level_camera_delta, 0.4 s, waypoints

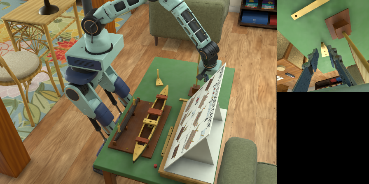R 328 929 1166, 20 92 35, -87 0 50, 30. Base. Camera 1001, -4 64 77, 100 6 0

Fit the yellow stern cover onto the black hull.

R507536515501500500500 B500500500
